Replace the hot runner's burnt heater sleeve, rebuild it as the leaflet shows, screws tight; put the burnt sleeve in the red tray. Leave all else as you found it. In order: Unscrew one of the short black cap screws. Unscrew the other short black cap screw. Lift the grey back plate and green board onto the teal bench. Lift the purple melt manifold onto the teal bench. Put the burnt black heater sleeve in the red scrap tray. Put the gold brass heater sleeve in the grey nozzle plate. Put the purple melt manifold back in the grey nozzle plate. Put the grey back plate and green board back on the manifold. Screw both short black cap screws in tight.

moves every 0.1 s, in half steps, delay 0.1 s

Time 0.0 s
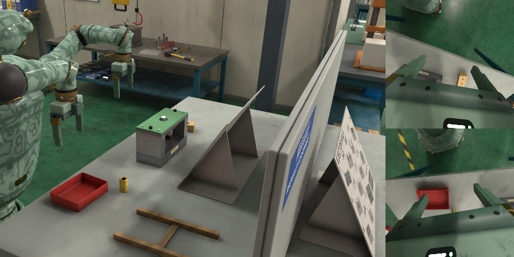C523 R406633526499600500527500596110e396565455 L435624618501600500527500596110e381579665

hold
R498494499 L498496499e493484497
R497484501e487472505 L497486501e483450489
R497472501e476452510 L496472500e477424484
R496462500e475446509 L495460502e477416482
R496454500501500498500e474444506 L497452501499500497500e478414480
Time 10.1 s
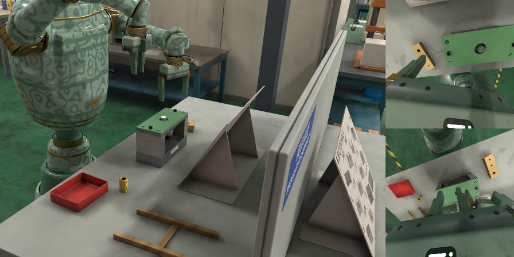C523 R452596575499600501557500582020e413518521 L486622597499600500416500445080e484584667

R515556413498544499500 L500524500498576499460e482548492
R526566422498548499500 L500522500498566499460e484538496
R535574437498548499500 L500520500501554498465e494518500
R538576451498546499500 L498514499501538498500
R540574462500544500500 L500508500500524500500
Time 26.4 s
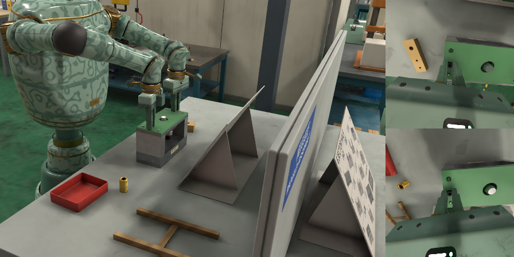C523 R468632554500600500504500600012e418552507 L488633597500600500470500405012e482589668

R501498503500386500500 L497500501499388502500
R501498503500384500500 L497500501499386502500e508478501
R499498502500384500500 L497500501500386500500
R499498502500386500500 L496500500500388500500
R499498502500384500500 L496500500499386502500
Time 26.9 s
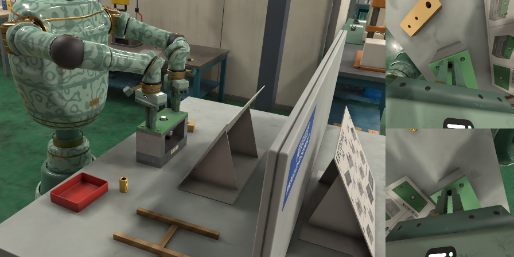C523 R468632554500600500414500550012e417560505 L488633597501600500570500428012e485581669

R499498502500384500500 L497500501499386502500e504480500
R499498502500384500500 L497500501499388502500
R499498502500384500500 L497500501499386502500
R499498502500386500500 L498500499499388502500
R499498502499384502500 L497500501502386501500
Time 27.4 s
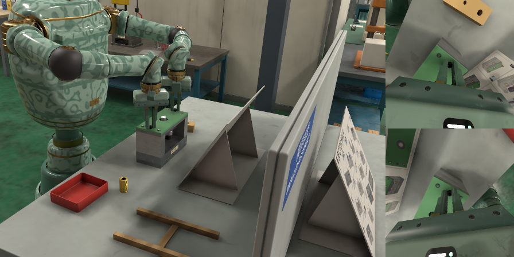C523 R468632554500600500415500447012e416567504 L488632597500600500596500528012e486574669

R499500502499384502500 L497500501502386501500
R499500502500386500500 L497500501500386500500e503480499
R499500502500386500500 L497500501500388500500
R499500502500384500500 L497500501500388500500
R499500502500386500500 L497502501500386500500
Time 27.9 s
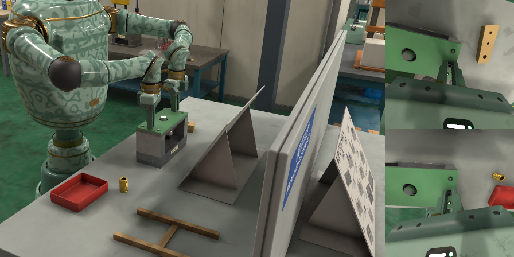C523 R468632554500600500509500400012e415575504 L488632597500600500519500598012e487567668

R499500502499388502500 L497502501500388500500
R499500502499392502500 L499502502500394500500
R499500502500428500500 L499502502500428500500
R500500500500464500510 L498502504500464500510
R500500500502486501509 L498502504500486500500
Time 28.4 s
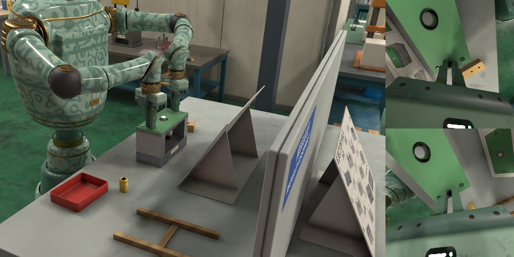C523 R468632554500600500577500436022e414579505 L488632596500600500444500583016e487561667

hold
hold
R498498499498508499500 L498498499500510500500
R497498501498548499500 L498498499500550500500
R499498502500592500500 L500498500500592500500e500528506
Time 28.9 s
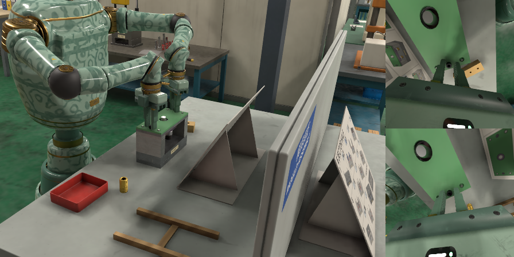C523 R468632554500600500567500426021e414578505 L488633597500600500457500590022e487562667

R500500500503612499500 L500498500500610500500
R500500500501614498500 L500500500500614500500
R500498500500614500500 L500500500500614500500
R499498502500614500500 L500500500500614500500
R499498502501614498500 L500498500500614500500
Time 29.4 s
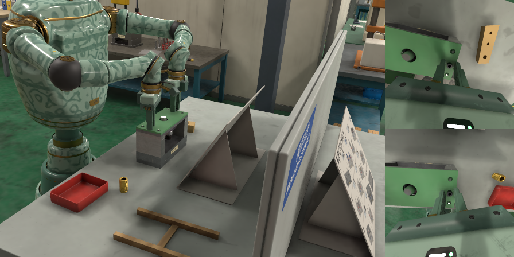C523 R468632554500600500466500406021e415571504 L488633597500600500559500581022e487570668

R497498501501614498500 L498498499500614500500
R498498499500614500500 L498500499500614500500
R499500502500612500500 L500500500498614499500e495532502
R499500502500612500500 L499500502498614499500
R500498500501614498500 L499500502501612498500
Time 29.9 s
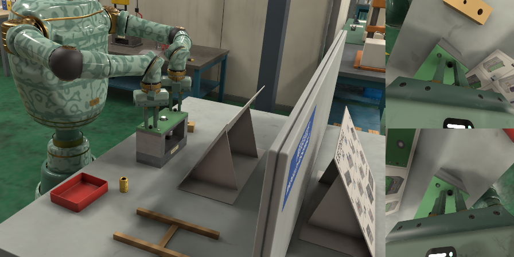C523 R468632554500600500401500487021e416564505 L488633597499600499599500484022e486578669

R498498499501614498500e505466504 L498498499501612498500
R498498499502612501500 L498498499500614500500
R500498500502614501500 L500500500500614500500e492530499
R499498502500614500500 L500500500498614499500
R499498502500612500500 L498498499499614497500
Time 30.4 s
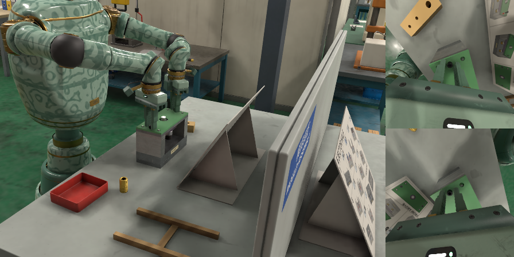C523 R468632554500600500443500582021e418556506 L488633597499600500532500405022e484585668

R500498500501612498500 L500498500501612498500
R498498499501614498500 L500500500501614498500e490530494
R497500501500614500500 L500500500500614500500
R499498502502614501500 L498498499500614500500
R500498500501614498500 L500498500498614499500
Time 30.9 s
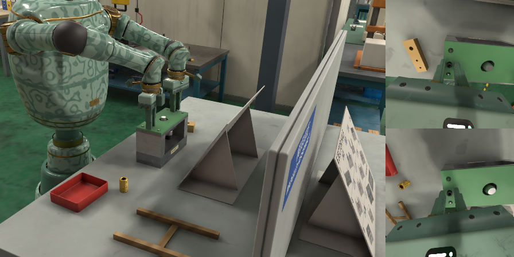C523 R468632554500600500546500589021e419548509 L488632597500600500431500428022e481592667

R499498502501614498500 L499500502498614499500e483534493
R499498502501606498479 L499500502501606498478
R500498500500570500500 L498500499501570498500
R501498503502532501500e502484510 L498500499500532500500
R499498502500510500500 L500500500
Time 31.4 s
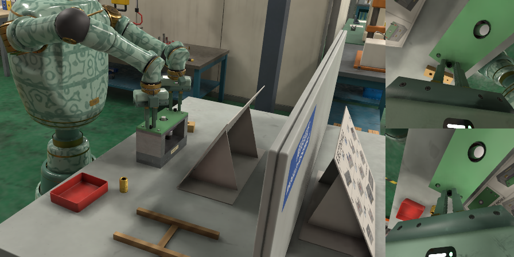C523 R468632554500600500595500530012e420541513 L488633597500600500400500497012e478597665

hold
hold
L499498502500500500500
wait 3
R499498502500452500500 L499498502500452500500
R499498502500404500500 L499498502500404500500e512478507
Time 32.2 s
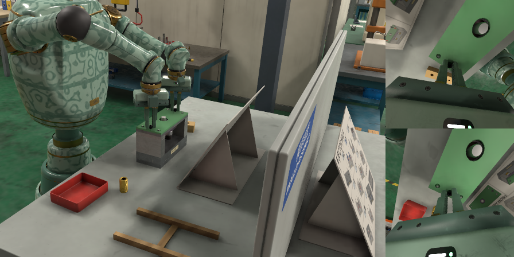C523 R468632554500600500594500535012e420542512 L488633597500600500400500493012e479596666

R499498502500388500500 L497498501500386500500
R501498503500386500500 L497498501500386500500
R501498503499386502500 L497498501499386502500
R501498503500386500500 L497500501499386502500e509476504
R501500503500386500500 L497500501499388502500
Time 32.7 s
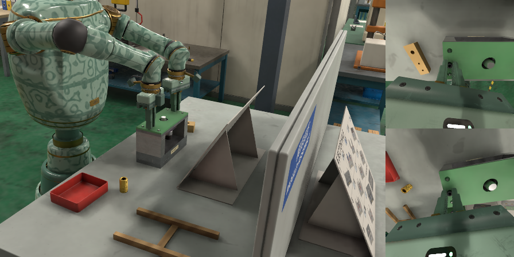C523 R468632554500600499514501599012e418551508 L489632597500600500460500408012e483589668

R501500503500386500500 L496500500499388502500
R501500503500384500500 L496500500501386503500
R501500503500384500500 L496500500501386503500e506478500
R501500503502388501500 L496500500499388502500
R501500503500386500500 L496500500500388500500
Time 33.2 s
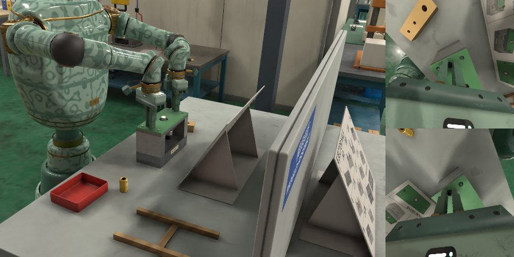C523 R468632554500600500419500558012e417559505 L489632597500600500562500422012e485582669

R501500503500386500500 L496500498499388502500
R499500502500386500500 L496500498499386502500
R499500502500386500500 L496500498499386502500
R499500502500386500500 L496500498500388500500e504480500
R499500502499384502500 L498500499500386500500
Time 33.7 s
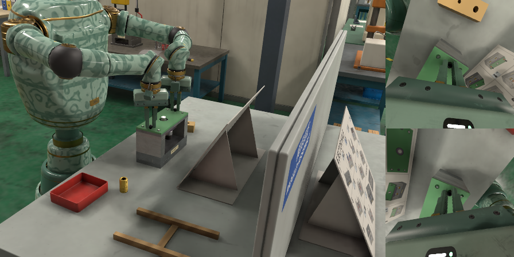C523 R468632554500600500410500456012e416567504 L488632597500600500598500518012e486574669

R499500502499386502500 L498500499499386502500
R499500502500386500500 L498500499499386502500
R499500502502386501500 L498500499500388500500
R499500502499386502500 L500500500500386500500
R499500502499388502500 L499502502500388500500e501480498
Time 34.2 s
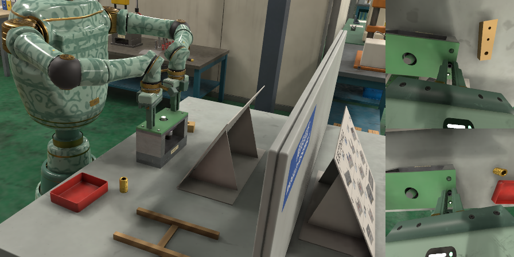C523 R468632554500600500498500400012e415574504 L488632597500600500529500596012e487566668

R499500502500386500500 L499502502500388500500
R499500502500394500500 L499502502500394500500
R498500499499428502500 L499502502500426500500
R498500499500464500510 L498502504502466501510
R500500500500486500509 L498502504502488501500
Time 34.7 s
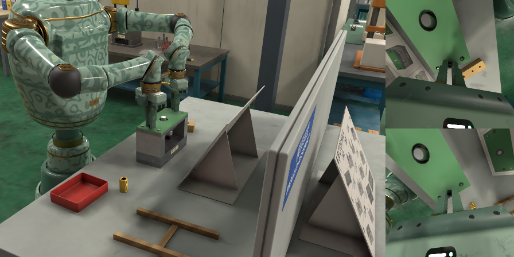C523 R468632554500600500575500434013e414579505 L488632596500600499446500584016e487561667

hold
hold
R497500501500508500500 L500498500501508498500
R497500501500548500500 L500498500498548499500
R498498499500592500500 L498498499498592499500
